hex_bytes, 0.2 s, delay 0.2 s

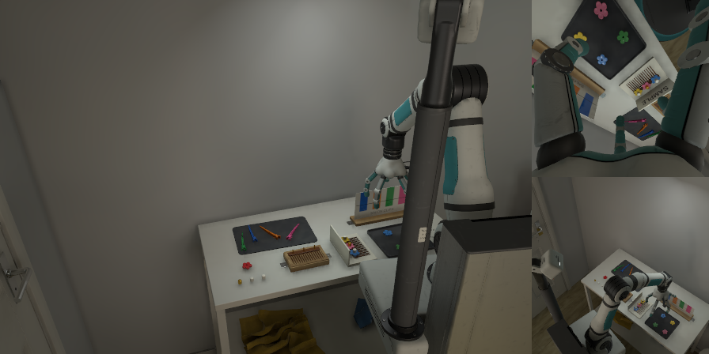R 396 741 1237, 1 100 -7, -99 0 -13, 138, tips 0 -77 147, 113 -37 129, 45 62 147, -45 62 147, -113 -37 129. Base. Camera 1733, -2 46 89, 100 4 0

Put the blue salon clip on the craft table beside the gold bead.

738A9F88C82684D7C44C88008408018008008007D27BC7FF82E7BB7FF800800800800800800
